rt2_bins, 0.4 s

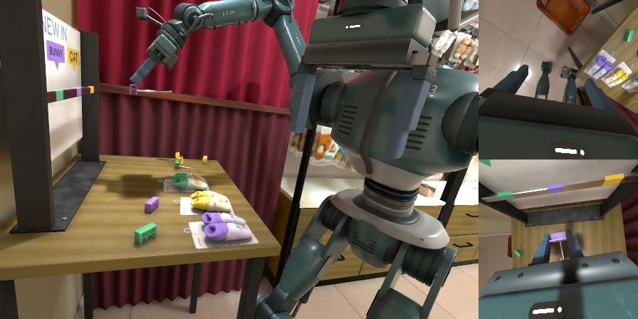R 488 -455 297, 56 -14 -82, -23 -97 1, 29. L 416 81 275, 0 0 -100, 0 -100 0, 110. Base. Camera 688 231 304, -62 -74 -26, -78 61 14

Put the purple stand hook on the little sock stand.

0 181 110 136 128 128 110 207 128 128 128 128 128 128 0 128 128 128
